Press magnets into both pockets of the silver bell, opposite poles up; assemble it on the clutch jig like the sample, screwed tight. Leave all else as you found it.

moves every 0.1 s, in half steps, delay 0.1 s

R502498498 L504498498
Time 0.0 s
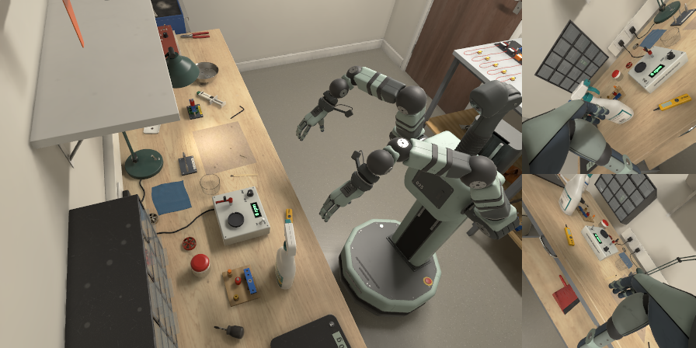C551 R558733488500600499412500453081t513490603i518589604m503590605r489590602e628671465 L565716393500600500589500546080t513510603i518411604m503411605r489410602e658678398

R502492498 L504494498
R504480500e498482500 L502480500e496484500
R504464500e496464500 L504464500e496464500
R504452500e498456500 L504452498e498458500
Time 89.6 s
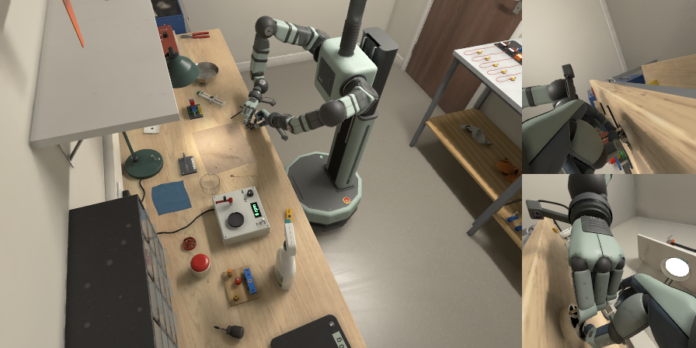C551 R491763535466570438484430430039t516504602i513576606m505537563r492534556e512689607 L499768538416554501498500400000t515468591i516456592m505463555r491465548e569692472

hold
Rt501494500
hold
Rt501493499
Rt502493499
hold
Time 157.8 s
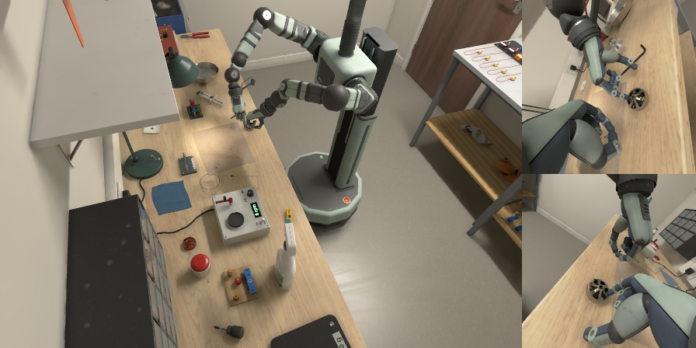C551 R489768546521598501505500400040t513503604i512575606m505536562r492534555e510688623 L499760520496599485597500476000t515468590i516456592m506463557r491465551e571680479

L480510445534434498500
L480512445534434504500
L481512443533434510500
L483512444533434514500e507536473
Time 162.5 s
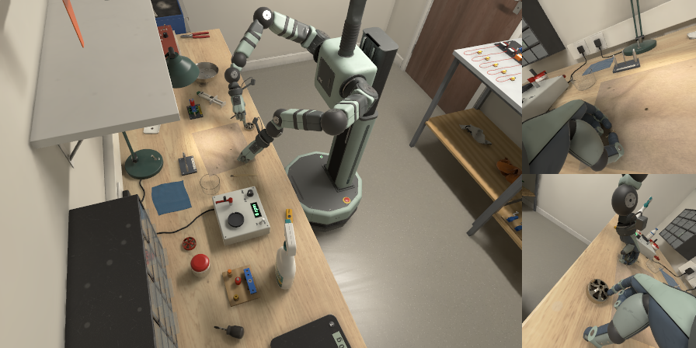C551 R489768546521598501505500400040t513503604i512575606m505536562r492534555e510687623 L489775493464589528561500579002t515471589i516450590m505463560r491466553e572698468

Li500501500m500500497r500500498
Lt500505502i499496502m500500502r500500503
L502496502i499496502m500499503
R499498506 L502494502
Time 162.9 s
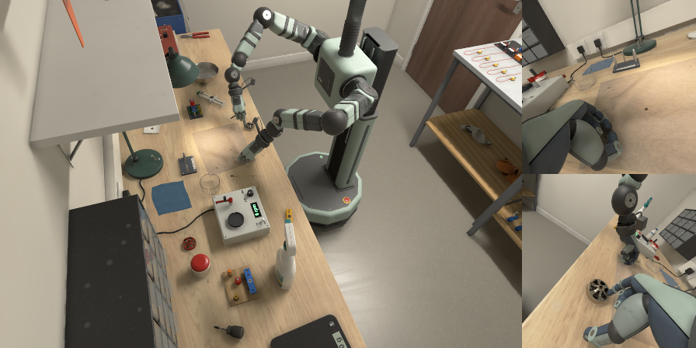C551 R489767546521598501505500400040t513503604i512575606m505536562r492534555e510687623 L489775493464589528561500579002t515471589i515449590m505464559r491466553e572698468

R499500510 L502490502m500500502
R499502508 L502484502
R502502504 L502476502498504498500
R502502500 L501460506487522488500m500500501
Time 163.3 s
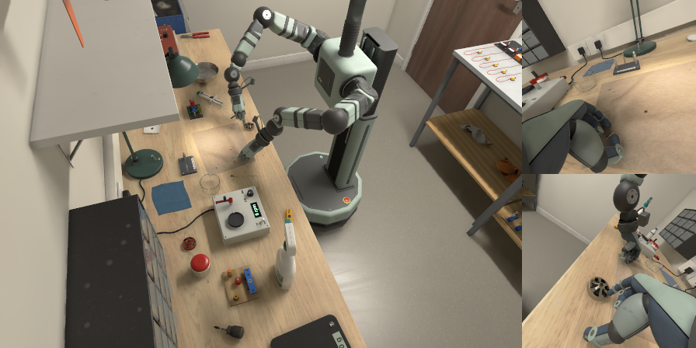C551 R488768547521598501505500400040t513503604i512575606m505536562r492534555e510687624 L489773493464589528561500579006t515474590i515447591m505463561r491466555e572697468

R502504500 L503448512477540477500
L507460525473552477500
R502502504 L514478536472558481500
R502502502 L518490538474558485500
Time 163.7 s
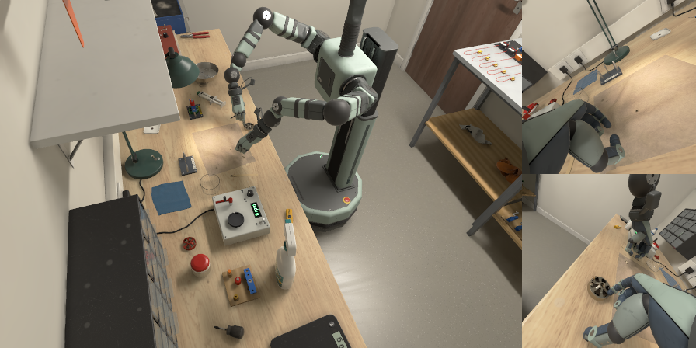C551 R488768547521598501505500400041t513503604i512576605m505536562r492534555e510688624 L490764497486597520583501556007t515474591i515447591m505463562r491466555e573689471

R502504502 L517496540473558489500
L519500543473560491500e493492509
R502506502 L519498543472560495500e495494507
L521498543472558499500e497490510
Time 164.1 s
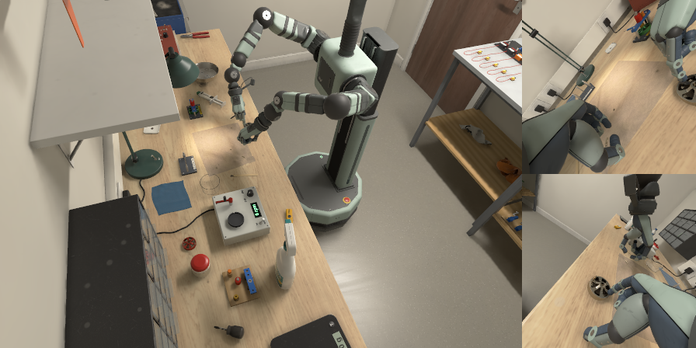C551 R488769547521598500505499400041t513503604i512576605m505536562r492534555e510688624 L494763505499600502599501514007t515474591i515447591m505463562r491466555e572685474

Ri500499500 L523498543472558501500e499488510
L523498543471560505500e499492506
L521498541473560507500
L523500541474558511500
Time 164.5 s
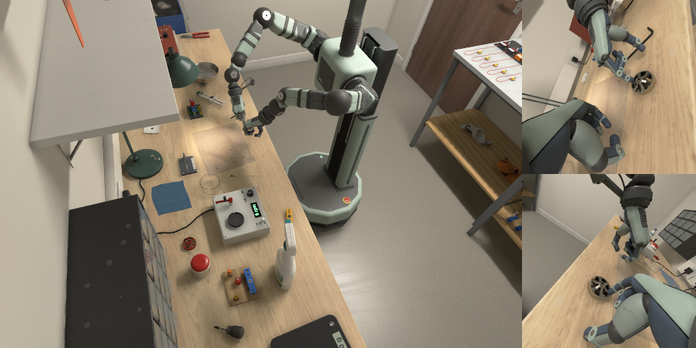C551 R488769547521598500505499400041t513503604i513576605m505536562r492534555e510688624 L499763514493598481595501469007t515474591i515447591m505463562r491466555e573683475

L525500541474558513500
L525500539476560517500
L525500539479560520500
Ri500498500 L526500537481558522500
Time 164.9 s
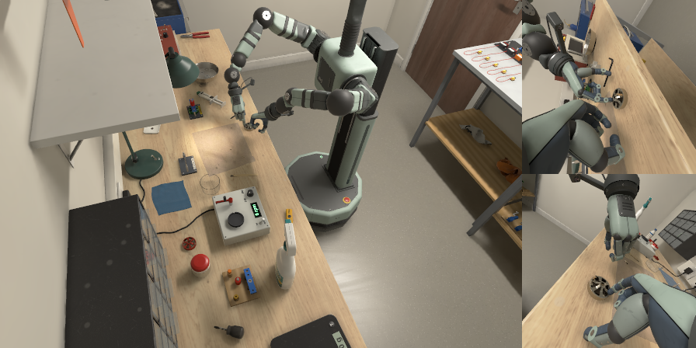C551 R488769547521598500505499400041t513503604i513576605m505536562r492534555e510688624 L503763522471591470572500430007t515474591i515447591m505463562r491466555e574682474

L526500537483558524500e518532470
L524500537487560525500
L522500535489560527500
L515504530492552529500
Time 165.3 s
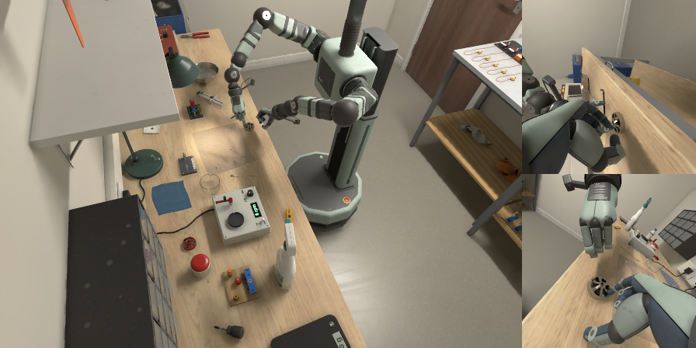C551 R488769547521598500505499400040t513503604i513576605m505536562r492534555e510688624 L507763530443580479535500406007t515474591i515447591m505463562r491466555e579688468

L507510527495544528500
L494516519495532526500
L480522514497522526500
L474524511499518526500
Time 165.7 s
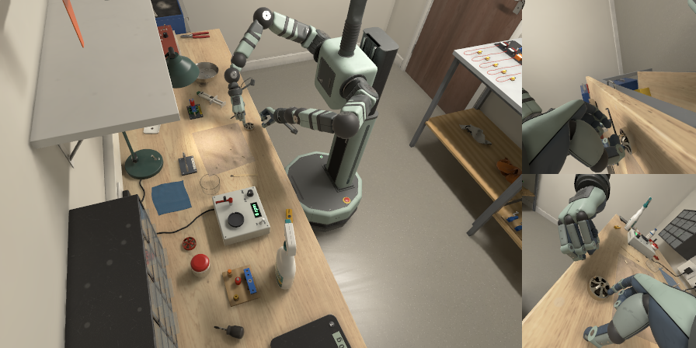C551 R488769547521598500505499400040t513503604i513576605m505536562r492534555e510688624 L507765536425566495506500400007t515474591i515447591m505463562r491466555e581697463

L477522509499514524500
L487514507500508516500
hold
hold
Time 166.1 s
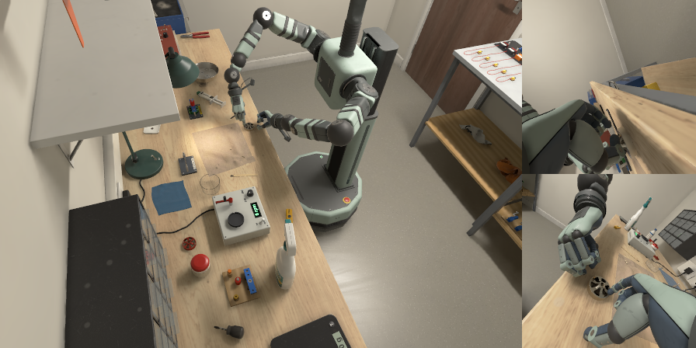C551 R488769547521598500505499400040t513503604i513576605m505536562r492534555e510688624 L502769537416554502498500400007t515474591i515447591m505463562r491466555e578705462

Ri499498501
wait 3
Ri500498500
L500500500
hold
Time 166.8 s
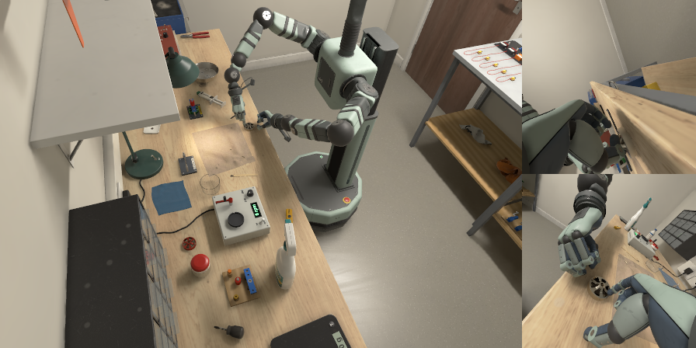C551 R488769547521598500505499400040t513503604i512575606m505536562r492534555e510688624 L503769537416554502498500400007t515474591i515447591m505463562r491466555e578706462

hold
hold
L494500501
L488500503
L487500505
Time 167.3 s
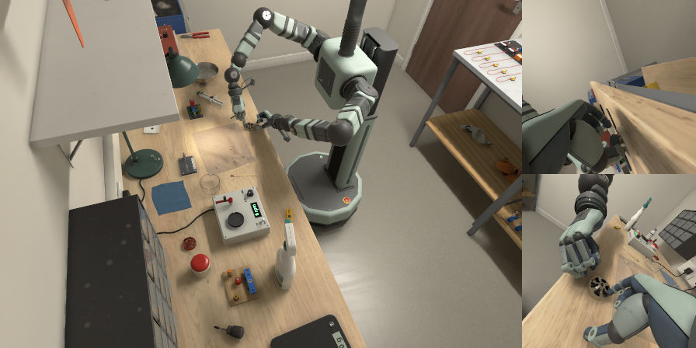C551 R488769547521598500505499400040t513503604i512575606m505536562r492534555e510688624 L502769537416554502498500400007t515474591i515447591m505463562r491466555e577706462

L487498505
L488498503
L490500503
L494500503
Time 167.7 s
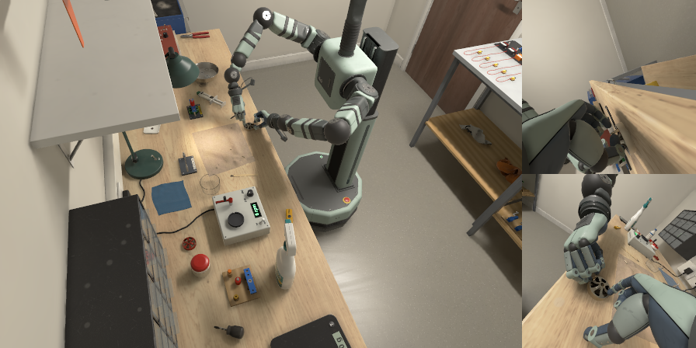C551 R488769547521598500505499400040t513503604i513575606m505536562r492534555e510688624 L498769538416554502498500400007t515474591i515447591m505463562r491466555e575705464

hold
hold
Ri500498499 Lt500499500i500502500
Lt500495500i501505500
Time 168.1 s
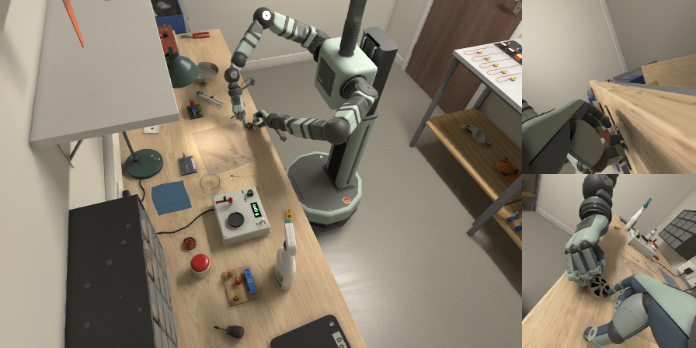C551 R488769547521598500505499400040t513503604i513575606m505536562r492534555e510688624 L498769538416554502498500400007t515474591i515447591m505463562r491466555e574705464

hold
Ri500498500 Li501505500
Ri500498501 Li500505500
Lt500498500i500505500
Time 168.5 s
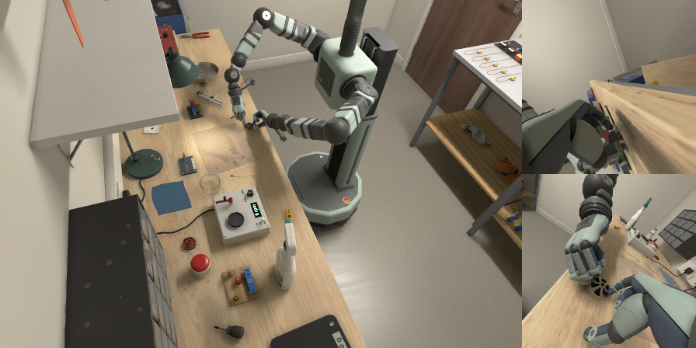C551 R488769547521598500505499400040t513503604i513576604m505536562r492534555e510688624 L498769538416554502498500400000t515470591i516452592m505463562r491466555e574705464

Lt499497500i500505500
Lt500496500
Lt500501500i500501500
Lt501498498i501503498m500500499
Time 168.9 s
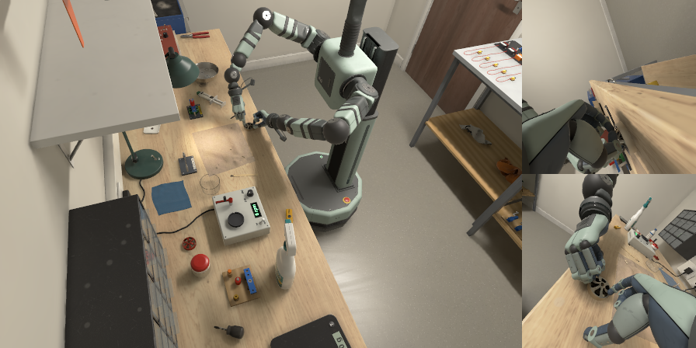C551 R488769547521598500505499400041t513503604i513576605m505536562r492534555e510688624 L498769538416554502498500400000t514468591i516456593m505463562r491466555e574705464

Lt501497498i501504497m500500497r500500497
Lt500496498i501504497
Lm500500497
Lt500497498i500504498m500500497r500500498
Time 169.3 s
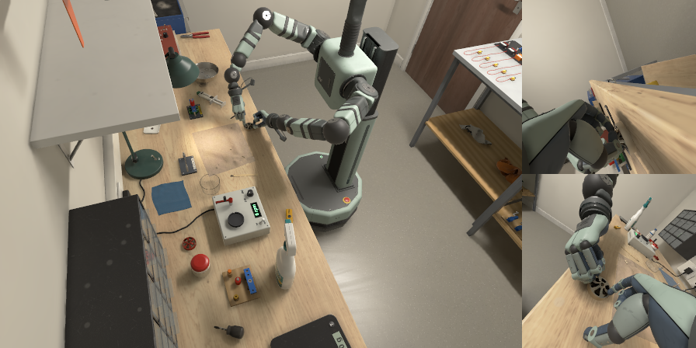C551 R488769547521598500505499400041t513503604i513576605m505536562r492534555e510688624 L498769538416554502498500400000t515468591i516456592m505463560r491466553e574705464

Lt500498499i500503499r500499498
hold
Lt500497499
hold
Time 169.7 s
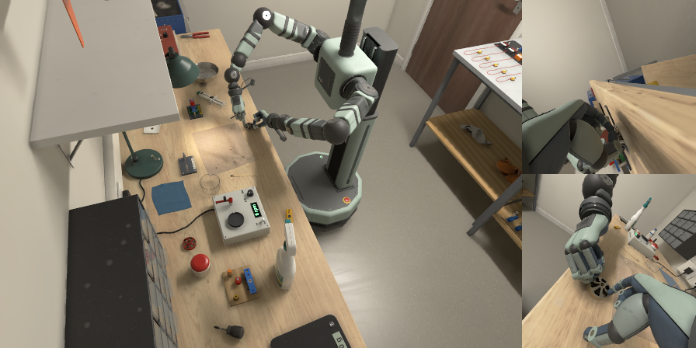C551 R488769547521598500505499400041t513503604i513576605m505536562r492534555e510688624 L498769538416554502498500400000t515469591i516457592m505463557r491465551e574705464

Ri500498501
hold
hold
hold
hold
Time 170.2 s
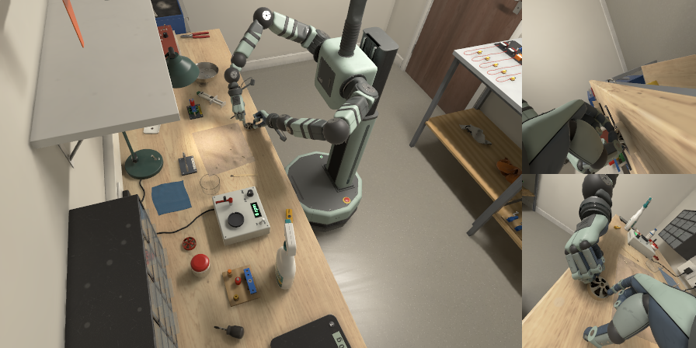C551 R488769547521598500505499400040t513503604i513576606m505536562r492534555e510688624 L498769538416554502498500400000t515468591i516457592m505463557r491465551e574705464

hold
hold
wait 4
Ri499498499
hold
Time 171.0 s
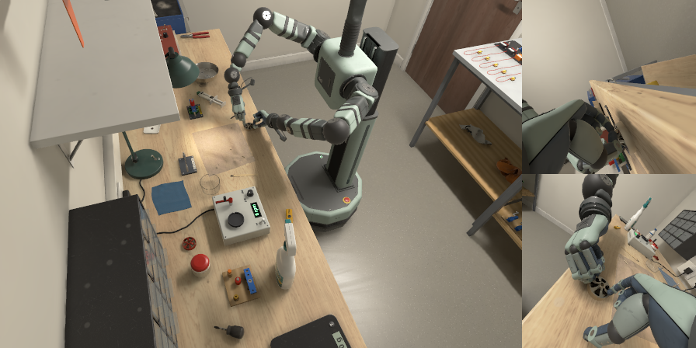C551 R488769547521598500505499400040t513503604i513576606m505536562r492534555e510688624 L498769538416554502498500400000t515468591i516457592m505463557r491465551e574705464

hold
hold
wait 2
R502504502i500498501
hold
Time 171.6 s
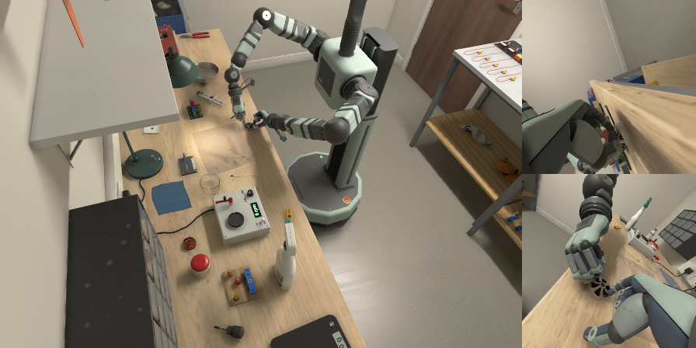C551 R488769547521598500505499400040t513503604i512576605m505536562r492534555e510688624 L498769538416554502498500400000t515468591i516457592m505463557r491465551e574705464

hold
hold
hold
hold
Ri501498500
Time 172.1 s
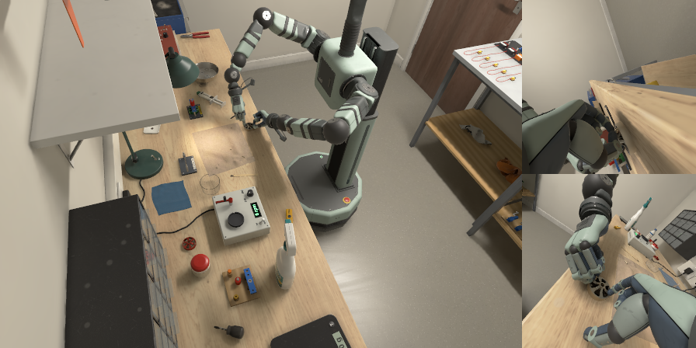C551 R488769547521598500505499400040t513503604i512575605m505536562r492534555e510688624 L498769538416554502498500400000t515468591i516457592m505463557r491465551e574705464

hold
Ri501499500
hold
hold
hold
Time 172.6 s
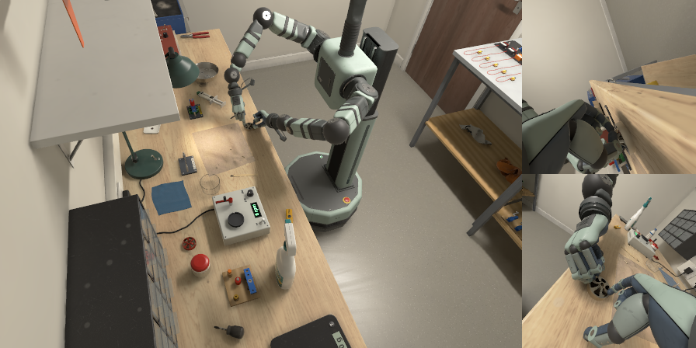C551 R488769547521598500505499400040t513503604i513575605m505536562r492534555e510688624 L498769538416554502498500400000t515468591i516457592m505463557r491465551e574705464

hold
hold
hold
Ri500499500
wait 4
Ri499498501
hold
hold
